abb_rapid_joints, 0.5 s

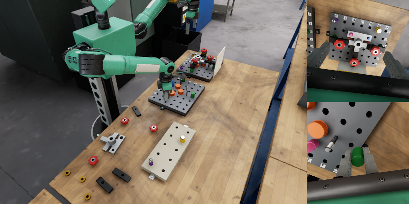R joints 114 16 -116 100 -69 69 26, 543 -16 82, 0 -1 -100, 75 -66 1, 23. L joints 12 114 10 117 122 -98 39, 386 454 285, 0 -1 -100, -18 98 0, 110. Torso joints 568. Base. Camera 1070 -683 824, -50 54 -67, 75 66 -4
T_ROB_R: MoveAbsJ [114.4,16.5,-116.3,100.3,-69.2,68.7,25.7], vmax, fine, tool0;
T_ROB_R: g_MoveTo 23.1;
T_ROB_L: MoveAbsJ [12.1,114.3,9.6,117.1,121.9,-97.5,39.1], vmax, fine, tool0;
T_ROB_L: g_MoveTo 110.0;
Set_torso [567.6];
Set_base [0.0,0.0,0.0];

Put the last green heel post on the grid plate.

T_ROB_R: MoveAbsJ [113.6,14.6,-116.6,100.9,-70.0,67.2,28.1], vmax, fine, tool0;
T_ROB_R: g_MoveTo 0.0;
T_ROB_L: MoveAbsJ [12.1,114.4,9.7,117.1,121.9,-97.6,39.1], vmax, fine, tool0;
Set_base [0.1,-0.2,0.0];
